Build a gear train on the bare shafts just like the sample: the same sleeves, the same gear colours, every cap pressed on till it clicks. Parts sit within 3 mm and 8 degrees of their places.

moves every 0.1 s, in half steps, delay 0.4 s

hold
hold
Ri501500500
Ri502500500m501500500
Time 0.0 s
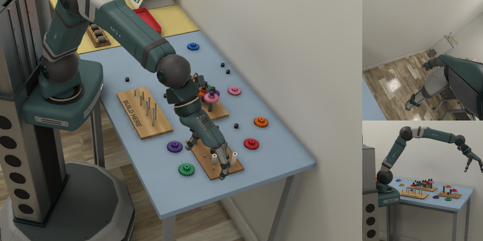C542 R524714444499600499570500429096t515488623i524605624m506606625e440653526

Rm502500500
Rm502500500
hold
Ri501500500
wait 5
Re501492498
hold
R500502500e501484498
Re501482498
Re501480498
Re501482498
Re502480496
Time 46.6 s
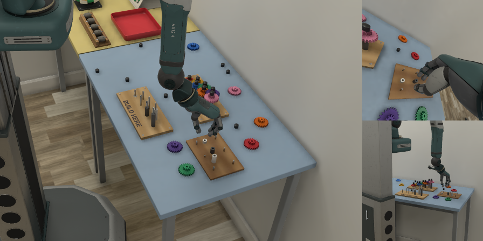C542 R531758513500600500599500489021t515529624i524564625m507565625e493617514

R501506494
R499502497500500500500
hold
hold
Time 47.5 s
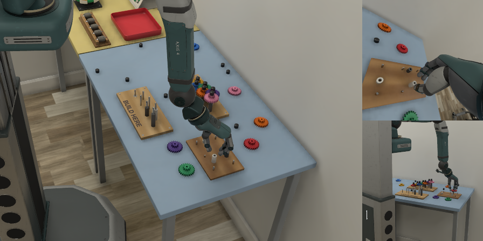C542 R538763501500600500598500480021t515529624i524564625m507565625e493624506

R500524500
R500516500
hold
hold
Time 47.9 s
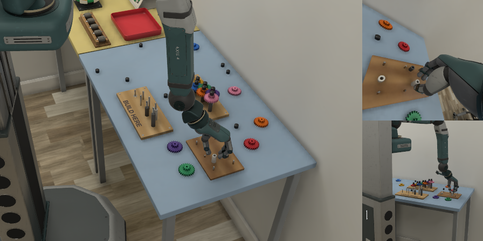C542 R538768502500600500598500480021t515529624i524564625m507565625e493627507

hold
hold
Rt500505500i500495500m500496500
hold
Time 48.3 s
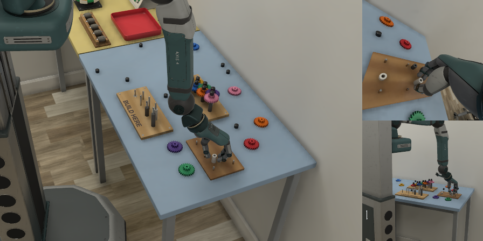C542 R538770502500600500598500480021t515529624i524564625m507565625e493631507

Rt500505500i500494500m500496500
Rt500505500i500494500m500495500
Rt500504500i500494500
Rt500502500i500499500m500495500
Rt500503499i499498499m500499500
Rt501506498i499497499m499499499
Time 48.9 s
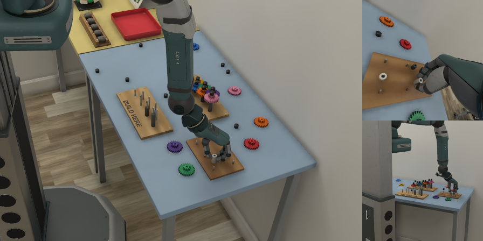C542 R538770502500600500598500480012t515533624i524560626m507561625e493631507

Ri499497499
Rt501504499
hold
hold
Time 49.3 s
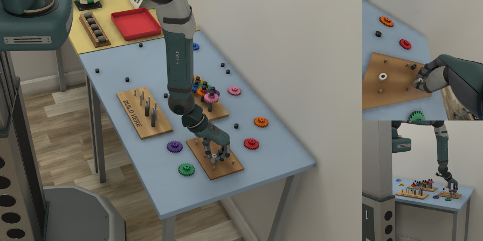C542 R538770502500600500598500480008t515534625i524557626m507558626e493631507

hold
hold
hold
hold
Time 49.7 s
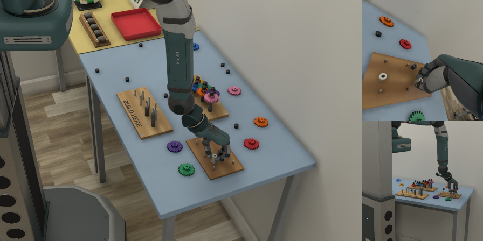C542 R538770502500600500598500480007t515536624i524557626m506558625e493631507

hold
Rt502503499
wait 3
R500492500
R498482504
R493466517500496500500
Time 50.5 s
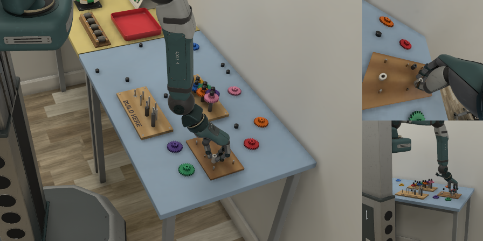C542 R538770502500600500598500480007t515535624i524557626m506558625e493631507

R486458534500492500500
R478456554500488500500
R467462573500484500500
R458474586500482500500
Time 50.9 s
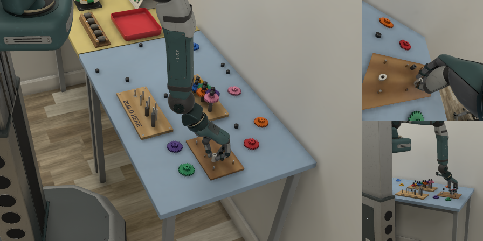C542 R538769502500600500598500480007t516535624i524557626m506558625e493629507

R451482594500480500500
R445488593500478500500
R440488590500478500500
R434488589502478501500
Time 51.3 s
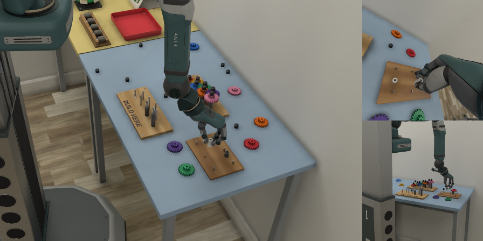C542 R533760512500600500599500488007t516535624i524557626m506558625e493620513

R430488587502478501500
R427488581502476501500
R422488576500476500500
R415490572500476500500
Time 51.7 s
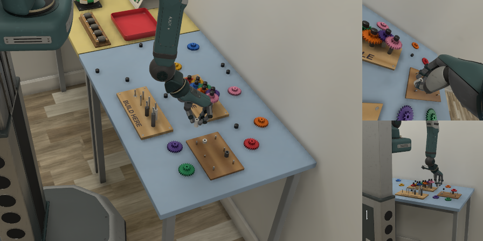C542 R522757530501600499600499504007t516535624i524557626m506558625e493616526

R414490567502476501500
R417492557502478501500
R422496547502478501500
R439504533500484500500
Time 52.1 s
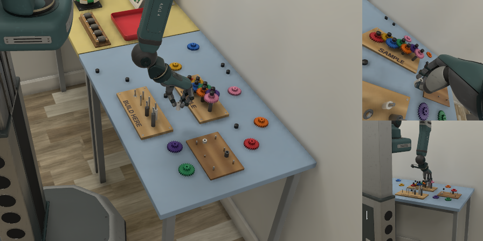C542 R507754546501600500598499520007t516535624i524557626m506558625e491614540

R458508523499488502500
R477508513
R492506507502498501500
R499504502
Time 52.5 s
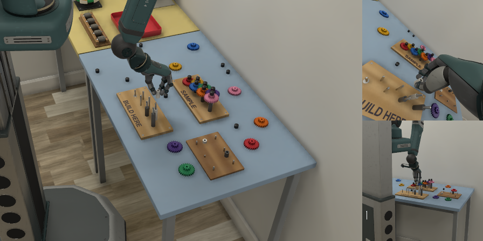C542 R490753558501600500593499536007t516535624i524557626m506558625e488615553

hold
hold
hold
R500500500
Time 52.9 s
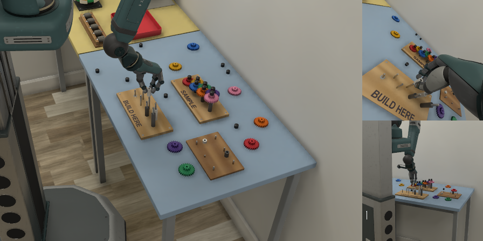C542 R484754561500600500591500541007t516535624i524557626m506558625e486618557

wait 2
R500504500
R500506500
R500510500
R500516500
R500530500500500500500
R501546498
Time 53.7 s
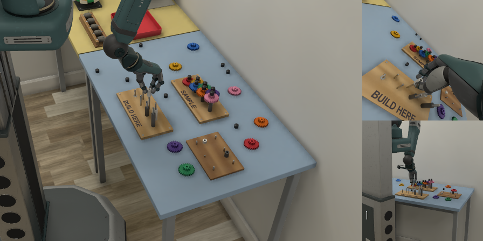C542 R484755561500600500591500541007t516535624i524557626m506558625e486619558

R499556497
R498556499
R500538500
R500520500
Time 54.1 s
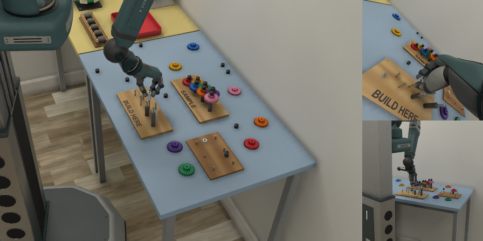C542 R484760561500600500591500541007t516535624i524557626m506558625e487623558

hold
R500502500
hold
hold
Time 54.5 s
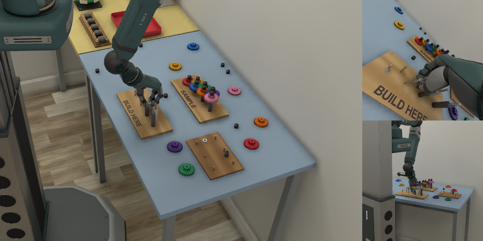C542 R484769561500600500591500541007t516535624i524556626m506558625e487633558

Rt500502500
R500498500t500501500i500499500
R500500500t500499500i500501500m500501500
Rt500497500i500504500m500504500
R501492498t500495500i500506500m500506500
R501480498t500495500i500508500m500506500
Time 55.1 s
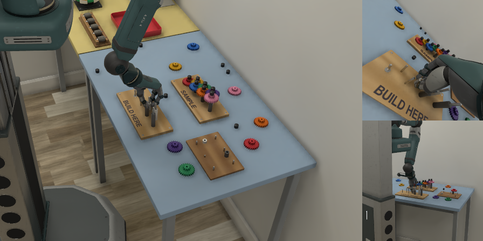C542 R484770561500600500591500541007t516535624i524556626m506558625e487634558

R503460499i500505500m500503501
R505444498500502500500
R520434493500506500500
R536438483500510500500t499500500
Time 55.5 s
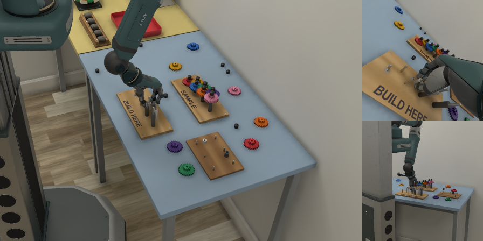C542 R484768561500600500591500541015t516532625i524561626m506562625e487634558

R560456473500514500500
R576478461500518500500
R588500450500522500500
R589512441500524500500
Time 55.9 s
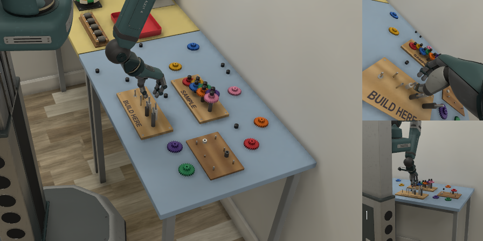C542 R487757560500600500592500538020t516529624i524564626m506564626e487623557

R587518431500524500500
R585516428500522500500
R580516423500522500500
R576516418500522500500
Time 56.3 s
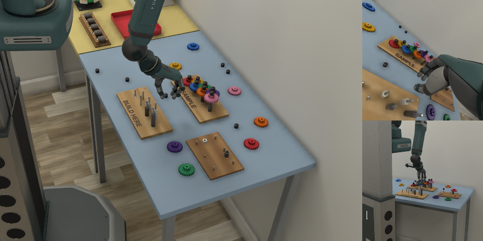C542 R503754552500600500597500525020t515529625i524564626m506564626e490614546

R570518413498522499500
R565518410498522499500
R557518411498520499500
R549520417498518499500
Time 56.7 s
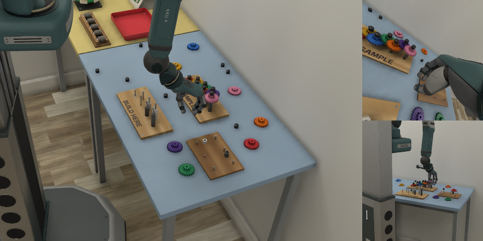C542 R520757537500600500600500509020t515529625i524564626m506564626e493616532

R535520435498514499500
R522518455498510499500
R512512474
R503508490
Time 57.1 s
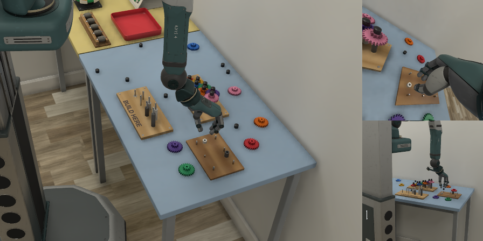C542 R533761520500600500600500494020t515529625i524564626m506564626e494620520

R499506497
hold
hold
hold
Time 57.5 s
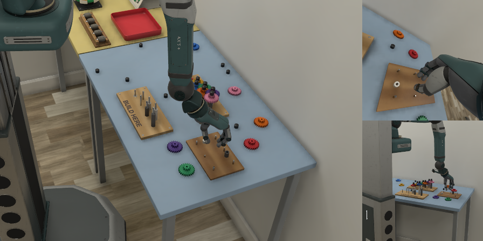C542 R537765512500600500599500488020t515529625i524564626m506564626e494625513

hold
R511496497
R522494494500502500500
R536492488
R547494485500502500500
R544498485
